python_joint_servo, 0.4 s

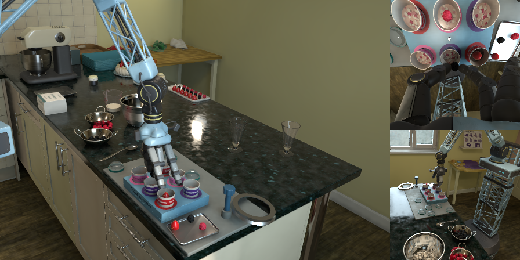R joints 1 46 -29 118 42 26 49, 565 -241 144, -2 -4 -100, -34 -94 4, 16, tips 0 -21 176, 30 118 163, 0 18 178, -30 117 163. Torso joints 762. Camera -228 -998 782, 73 55 -41, 61 -79 5
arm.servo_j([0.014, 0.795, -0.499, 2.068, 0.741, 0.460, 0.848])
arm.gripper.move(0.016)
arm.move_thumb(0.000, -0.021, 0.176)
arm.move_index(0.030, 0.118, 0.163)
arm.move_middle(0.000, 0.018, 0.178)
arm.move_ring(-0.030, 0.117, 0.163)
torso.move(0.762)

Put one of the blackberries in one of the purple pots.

arm.servo_j([0.008, 0.806, -0.485, 2.067, 0.754, 0.455, 0.860])
arm.gripper.move(0.002)
arm.move_thumb(0.000, -0.019, 0.175)
arm.move_index(0.030, 0.121, 0.160)
arm.move_middle(0.000, 0.015, 0.177)
arm.move_ring(-0.030, 0.117, 0.162)
